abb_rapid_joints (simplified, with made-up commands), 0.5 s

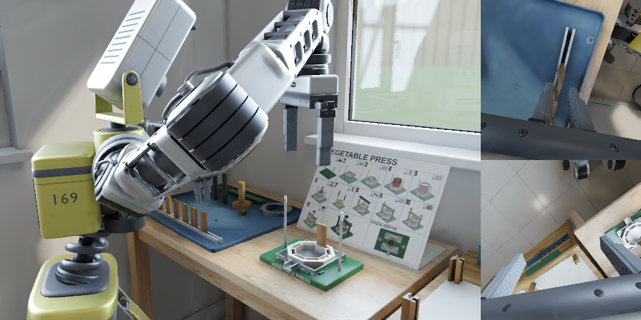R joints 147 62 -108 104 -55 115 -134, 330 -301 404, 0 0 -100, 0 100 0, 110. L joints 88 92 -92 137 -93 87 -22, 279 329 129, 1 0 -100, -92 -39 -1, 22. Torso joints 348. Base. Camera 42 -881 535, 28 93 -22, 96 -29 -2
T_ROB_R: MoveAbsJ [147.2,61.6,-108.0,104.3,-55.0,114.8,-133.7], v10, fine, tool0;
T_ROB_R: g_MoveTo 110.0;
T_ROB_L: MoveAbsJ [88.4,91.6,-91.8,136.9,-92.7,87.3,-21.6], v10, fine, tool0;
T_ROB_L: g_MoveTo 21.9;
Set_torso [347.8];
Set_base [0.0,0.0,0.0];

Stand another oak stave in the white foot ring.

T_ROB_L: MoveAbsJ [86.0,91.7,-93.4,136.7,-95.5,84.6,-21.7], v30, fine, tool0;
